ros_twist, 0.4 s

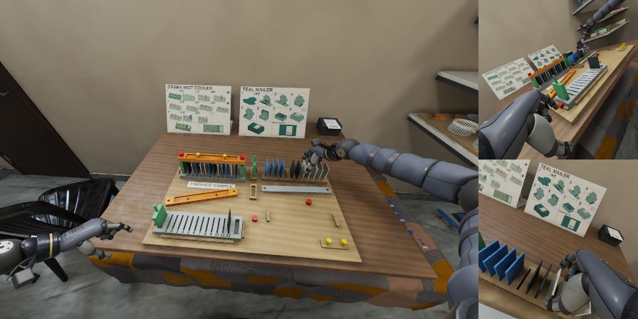R 644 -409 899, 8 31 -95, 97 -26 0, 38, tips 16 11 125, 15 83 126, 7 44 74, -10 40 66, -22 39 60. L 436 315 882, 2 -43 -90, -69 65 -32, 47, tips 15 -4 124, 15 -88 126, 6 -43 74, -10 -40 66, -22 -39 59. Base. Head -10 41. Camera 133 -15 1436, 74 -13 -66, -18 -98 0

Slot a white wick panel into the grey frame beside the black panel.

right_twist: {linear: {x: 0.000, y: 0.000, z: 0.000}, angular: {x: 0.00, y: 0.00, z: 0.00}}
right_gripper: {position: 0.019}
right_thumb: {thumb_x: 0.000, thumb_y: 0.013, thumb_z: -0.002}
right_index: {index_x: 0.002, index_y: -0.017, index_z: -0.002}
right_middle: {middle_x: 0.000, middle_y: 0.000, middle_z: -0.006}
right_ring: {ring_x: 0.000, ring_y: 0.000, ring_z: -0.007}
right_little: {little_x: 0.002, little_y: 0.000, little_z: -0.006}
left_twist: {linear: {x: 0.000, y: 0.000, z: 0.000}, angular: {x: 0.00, y: 0.00, z: 0.00}}
left_gripper: {position: 0.047}
left_thumb: {thumb_x: 0.000, thumb_y: 0.000, thumb_z: 0.000}
left_index: {index_x: 0.000, index_y: 0.000, index_z: 0.000}
left_middle: {middle_x: 0.000, middle_y: 0.000, middle_z: 0.000}
left_ring: {ring_x: 0.000, ring_y: 0.000, ring_z: 0.000}
left_little: {little_x: 0.000, little_y: 0.000, little_z: 0.000}
cmd_vel: {linear: {x: 0.000, y: 0.000}, angular: {z: 0.000}}
head: {pan: 0.00, tilt: 0.00}
